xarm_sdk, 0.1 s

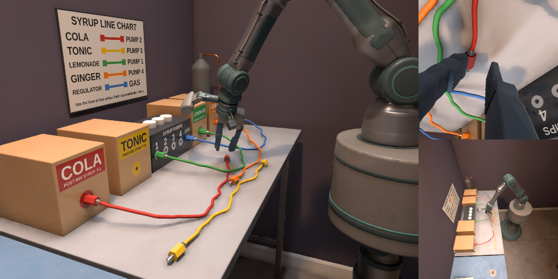R 479 251 66, 32 -11 -94, 72 67 16, 31. Base. Camera -217 977 382, 69 -67 -28, -70 -72 0
arm.set_servo_cartesian([478.9, 250.6, 65.7, 170.3, 17.3, 130.2])
arm.set_gripper_position(290)
base.move(0.0, 0.0, 0.0)

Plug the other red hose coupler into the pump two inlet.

arm.set_servo_cartesian([481.7, 229.4, 57.9, 170.2, 17.7, 129.3])
base.move(0.1, 0.0, 0.0)
